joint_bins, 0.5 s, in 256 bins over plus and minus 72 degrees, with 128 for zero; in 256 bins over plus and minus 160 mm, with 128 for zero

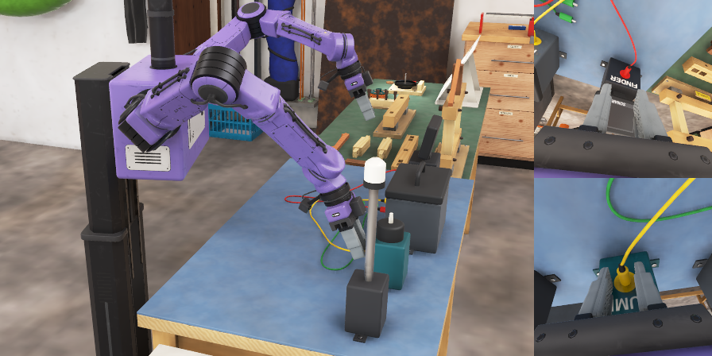R joints 134 35 21 112 69 42 -106, 553 -277 915, 42 -10 -90, 23 97 0, 31. L joints 137 51 47 105 -62 -72 67, 579 259 1082, 43 0 -90, 0 100 0, 32. Torso joints 765. Base. Camera 496 -1659 1610, -10 93 -36, 99 11 0

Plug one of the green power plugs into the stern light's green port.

165 135 123 156 138 143 119 87 128 128 128 128 128 128 128 87 128 128 128 128
